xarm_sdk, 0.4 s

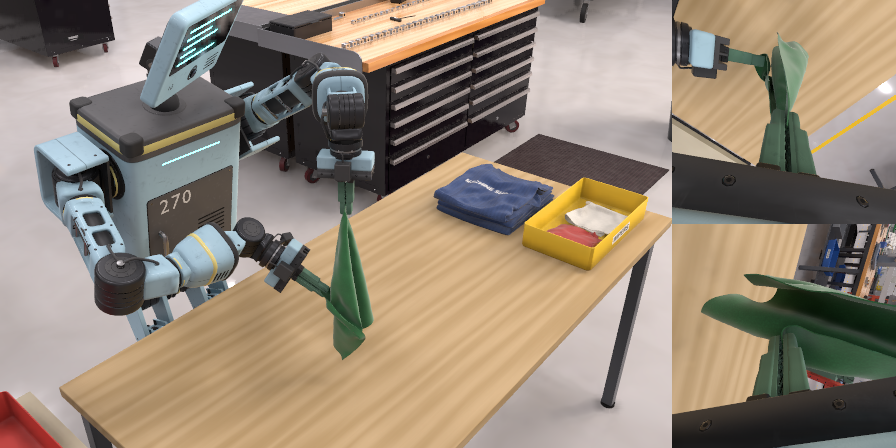R 510 29 217, 78 35 -52, 34 45 82, 2. L 556 64 431, 5 -6 -100, 85 53 1, 2. Base. Camera 1406 -871 1138, -59 63 -51, 74 68 -2
right.set_servo_cartesian([510.2, 28.9, 217.1, 122.3, 13.3, 122.7])
right.set_gripper_position(15)
left.set_servo_cartesian([556.1, 63.6, 431.1, 179.5, 4.6, 122.1])
left.set_gripper_position(15)
base.move(0.0, 0.0, 0.0)

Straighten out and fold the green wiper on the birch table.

right.set_servo_cartesian([513.5, -0.1, 227.3, 130.2, 4.8, 120.2])
right.set_gripper_position(3)
left.set_servo_cartesian([556.5, 84.7, 422.8, 179.5, 4.6, 116.5])
left.set_gripper_position(0)
base.move(-0.1, 0.2, 0.0)
